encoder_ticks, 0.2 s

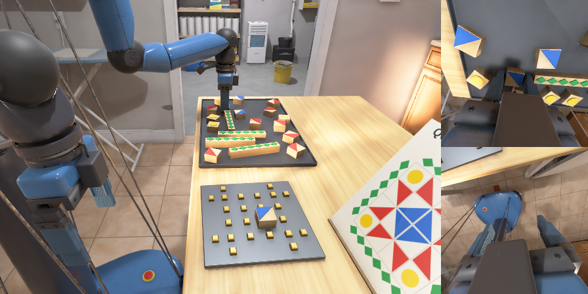R joints 10 -49 144 1 -89 -10, 171 -228 108, 10 0 -99, 0 -100 0, 94. L joints 33 0 98 0 -98 -35, 382 409 30, 0 0 -100, -4 -100 0, 45. Torso joints 802. Base. Camera 348 -501 406, 2 85 -52, 100 -2 1
2166,1489,3686,2061,1035,1930,94,2419,2052,3163,2047,928,1652,45,802,0,0,2048

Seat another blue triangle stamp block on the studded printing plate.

2166,1489,3686,2061,1035,1930,94,2419,2053,3164,2047,928,1652,22,802,0,0,2048
